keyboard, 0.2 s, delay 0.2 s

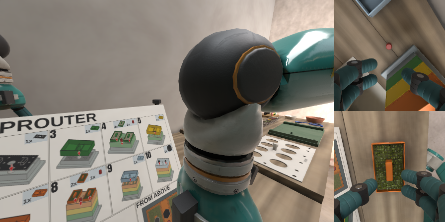R 48 228 98, 1 100 -1, 52 -1 -85, 31, tips 0 -25 146, 12 23 147, -12 23 147. L -407 136 264, -2 100 -1, 15 1 99, 31, tips 0 25 145, 12 -24 147, -12 -23 147. Base. Camera 313, 0 20 98, 100 0 0

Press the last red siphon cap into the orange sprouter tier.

L> a1 f32 s1 q7
